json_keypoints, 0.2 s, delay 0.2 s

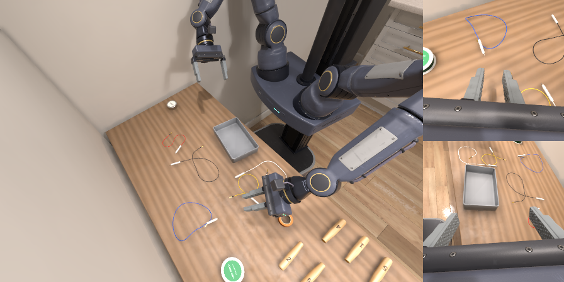R 420 -90 198, 21 77 -60, 95 -4 29, 110. L 542 372 90, 71 -33 -62, -43 -90 -1, 28. Camera 675 501 701, -19 -53 -83, -89 45 -8
{"right": {"points": [394.4, -182.8, 269.6, 358.0, -87.6, 178.8, 482.1, -92.4, 217.2]}, "left": {"points": [456.8, 412.1, 165.2, 531.5, 350.7, 90.3, 552.1, 394.1, 90.6]}}

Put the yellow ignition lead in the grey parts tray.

{"right": {"points": [394.3, -182.9, 269.5, 358.1, -87.7, 178.7, 482.2, -92.5, 217.2]}, "left": {"points": [411.9, 434.3, 137.5, 469.4, 358.6, 60.0, 500.4, 399.2, 60.2]}}
